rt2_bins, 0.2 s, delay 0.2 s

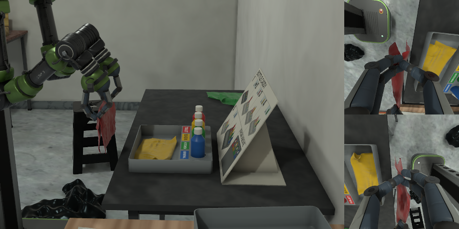R 408 -304 172, 0 0 -100, -99 -10 0, 0, tips 0 -5 141, 12 8 144, -12 4 145. L 409 -112 173, 0 0 -100, 100 0 0, 0, tips 0 4 141, 12 -6 144, -12 1 145. Base. Camera 724 -1724 654, -5 95 -32, 100 5 0

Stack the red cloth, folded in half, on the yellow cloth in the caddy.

0 141 128 105 127 128 130 255 128 128 128 128 128 128 128 128 128 140 129 105 127 128 130 255 128 128 128 128 128 128 128 128 128 128 128 128
